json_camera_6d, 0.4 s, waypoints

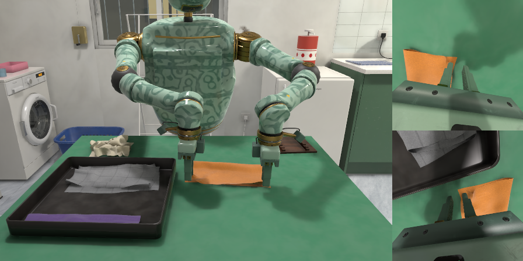R -22 132 913, -1 94 34, 13 -34 93, 23. L 203 143 880, 1 92 39, -13 38 -91, 23. Base. Camera 479, -1 -93 -36
{"right": {"position": [-0.022, 0.132, 0.913], "rotation": [-0.992, -0.053, 0.115, 0.126, -0.339, 0.932], "gripper": 0.023}, "left": {"position": [0.203, 0.143, 0.880], "rotation": [0.992, 0.039, -0.122, -0.128, 0.385, -0.914], "gripper": 0.023}, "base": [0.000, 0.000, 0.000]}

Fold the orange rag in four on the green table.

{"right": {"position": [-0.017, 0.100, 0.912], "rotation": [-0.992, -0.048, 0.118, 0.127, -0.272, 0.954], "gripper": 0.026}, "left": {"position": [0.203, 0.106, 0.877], "rotation": [0.992, 0.044, -0.121, -0.129, 0.307, -0.943], "gripper": 0.026}, "base": [0.000, 0.000, 0.000]}
